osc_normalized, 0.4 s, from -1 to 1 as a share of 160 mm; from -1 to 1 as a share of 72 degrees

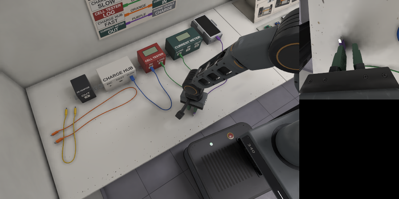R 272 -294 28, -12 13 -98, 65 -74 -17, 18. Base. Camera 563 -61 793, -15 -40 -90, -93 37 -1

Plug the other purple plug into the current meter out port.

[-0.054, 0.061, -0.032, 0.000, 0.000, 0.000, 0.62, 0.000, 0.000, 0.000]
